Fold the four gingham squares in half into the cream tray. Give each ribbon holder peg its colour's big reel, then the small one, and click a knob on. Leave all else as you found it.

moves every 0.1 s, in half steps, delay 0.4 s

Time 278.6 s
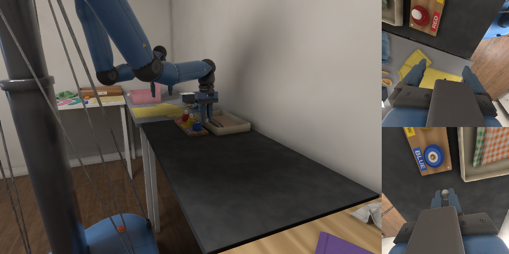C519 R515573491500600500594500533019e464509429 L458557557500600500413500451091e404521502

R481506536
R487506523
R493504512
R496504505
hold
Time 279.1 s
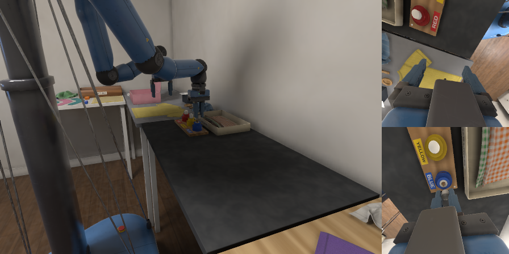C519 R507574506500600500594500533019e463503439 L458557557500600500413500451091e404521502

hold
R501502498
R500504500
R500504500
R498504499
R501504498
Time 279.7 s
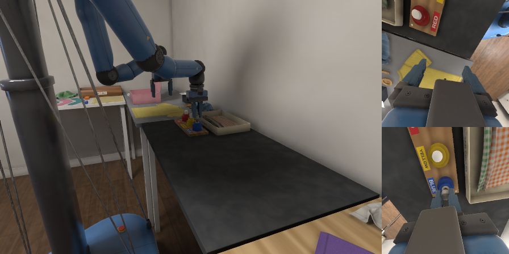C519 R506575508500600500594500533019e463502442 L458557557500600500413500451091e404521502

R500506500
R500506500
R500506500
R500506500
R500506500
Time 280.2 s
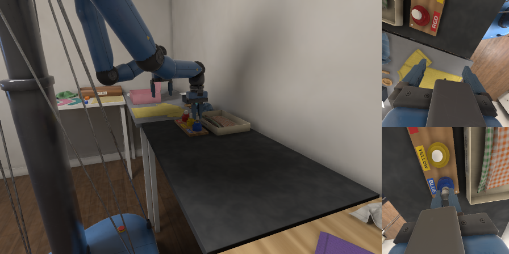C519 R506576508500600500594500533019e464501442 L458557557500600500413500451091e404521502

R500504500
R500502500
hold
hold
R500500500
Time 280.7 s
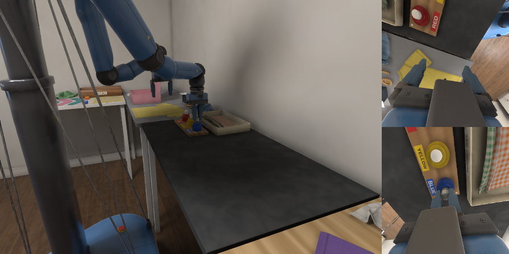C519 R506578508500600500594500533019e464501442 L458557557500600500413500451091e404521502

R500502500
R499504502
R499504502
R500504500
R500506500
R500508500
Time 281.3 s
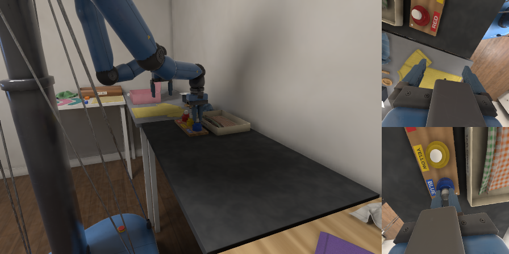C519 R506579508500600500594500533019e464501442 L458557557500600500413500451091e404521502

R500512500
R498514499
R498516499
R498518499
R499520502
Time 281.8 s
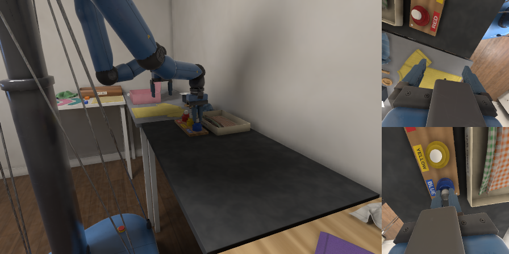C519 R506579508500600500594500533019e464500443 L457557557500600500413500451091e404521502

R499522502
R499524502
hold
R499524502
hold
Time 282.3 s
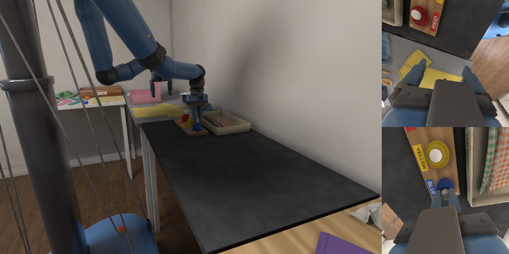C519 R506579508500600500594500533019e465500443 L457556557500600500413500451091e404521502

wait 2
R500518500
R500516500
R500512500
R500508500
R500504500
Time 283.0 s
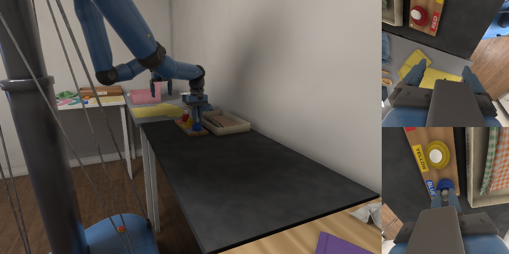C519 R506580508501600500594499533019e465500444 L457557557500600500413500451091e404521502

R499502502
R499500502
R499498502
R500496500
R500494500
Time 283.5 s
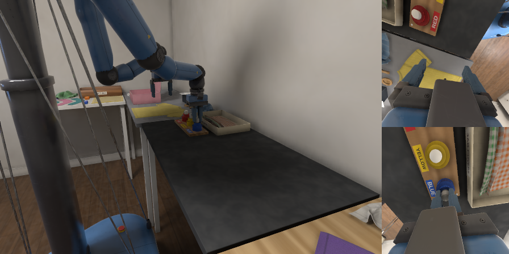C519 R506580508500600500594500533019e464500443 L457557557500600500413500451091e404521502

hold
L498500499
hold
hold
R500494500500500500523
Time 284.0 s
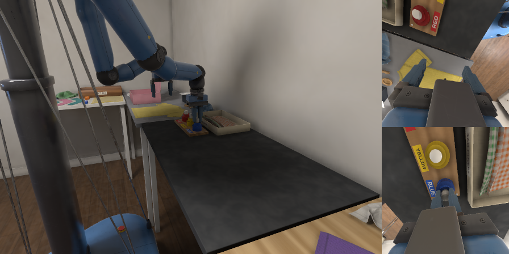C519 R506580508500600500594500533019e464501442 L458557558500600500413500451091e404521502

hold
hold
hold
hold
hold
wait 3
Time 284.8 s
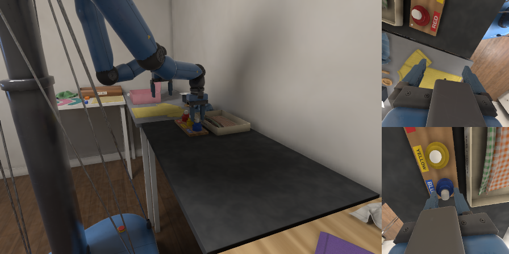C519 R506579508500600500594499533042e464501443 L458557557500600500413500451091e404521502

R498490499
R498480499
R500472500
R500466500500500500505
R498462496
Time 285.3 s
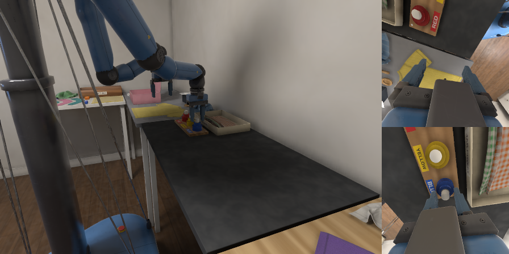C519 R506579508500600500594500533042e464501443 L458557557500600500413500451091e404521502

R497462487499500502514
R498464467
R498466449500500500509
R495470434
R496474427500500500506
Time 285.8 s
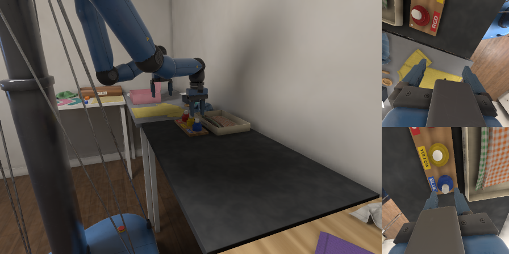C519 R506571508500600500594499533044e463503440 L458557557500600500413500451091e404521502

R497482428
R497486428499500502505
R498488426
R498490423498500499506
R498490421
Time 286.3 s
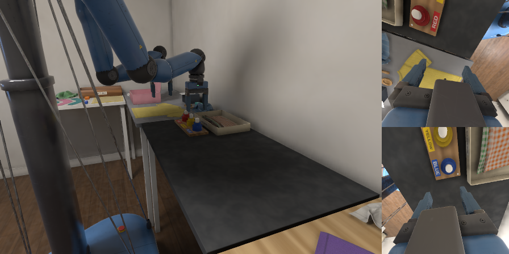C519 R505562493500600501594500533071e458511428 L458557557500600500413500451091e404521502

R499492416500500500505
R497494412
R498494411497500500505
R500494412497500500500
R500496418
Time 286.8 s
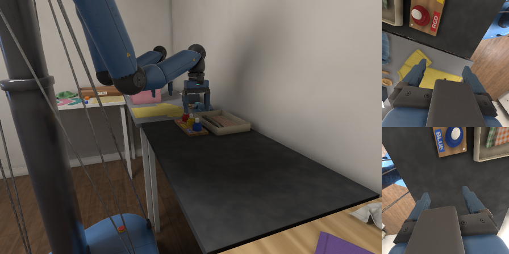C519 R504558472500600500594499533082e452517414 L458557557500600500413500451091e404521502

R499498432
R499500450
R500500474
hold
R500500500
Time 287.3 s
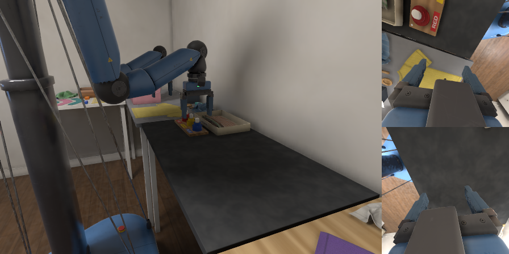C519 R504557448500600500594500533092e443521401 L458557557500600500413500451091e404521502

hold
hold
hold
hold
hold
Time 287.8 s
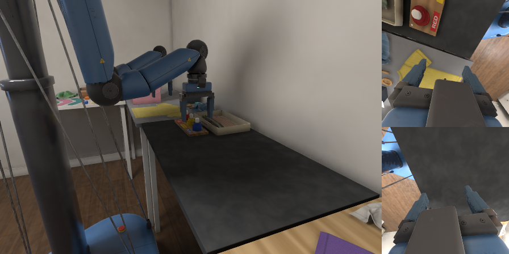C519 R504557441500600500594500533092e440521398 L458557557500600500413500451091e404521502

hold
hold
hold
hold
hold
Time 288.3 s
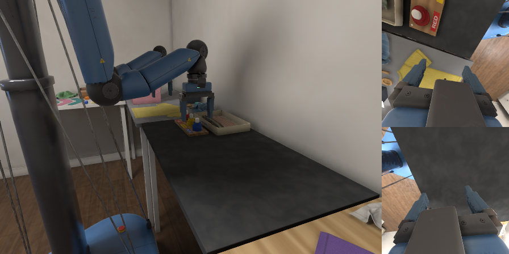C519 R504557441500600500594500533092e440521398 L458557557500600500413500451091e404521502

hold
hold
hold
hold
hold
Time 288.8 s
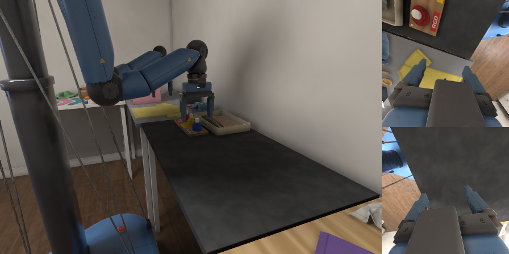C519 R504557441500600500594500533092e440521398 L458557557500600500413500451091e404521502

done
